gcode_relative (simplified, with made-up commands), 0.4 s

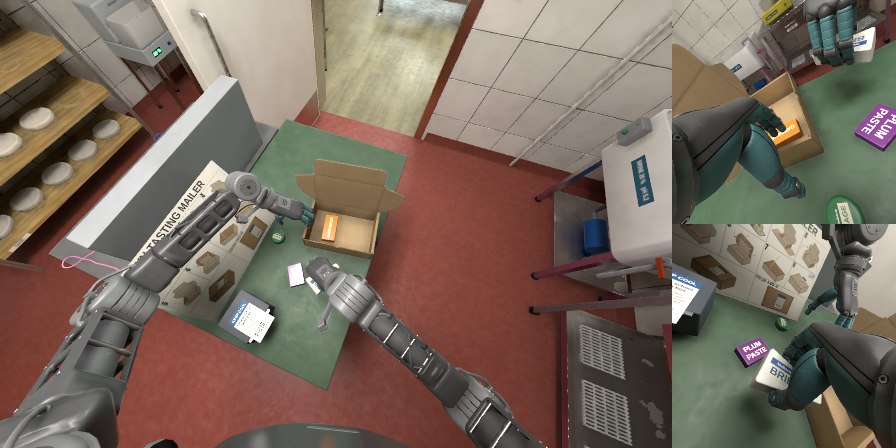R 337 61 985, 1 0 -100, 70 71 1, 40, tips 16 18 124, 21 74 125, 4 71 125, -13 68 122. L 515 166 977, 1 -1 -100, -1 100 -1, 81, tips 15 1 125, 21 -94 126, 4 -94 125, -13 -95 121. Base. Head 5 66. Camera 219 5 1663, 41 3 -91, 8 -100 0

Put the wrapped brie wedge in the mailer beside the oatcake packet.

T1 G91 G1 X87.8 Y-44.0 Z-1.0 A-0.4 B0.2 C17.2 S25.0
T1 M100 (thumb) -1.5 -0.7 -0.1
T2 G91 G1 X-12.6 Y54.9 Z-10.3 A0.0 B0.2 C4.4 S80.6
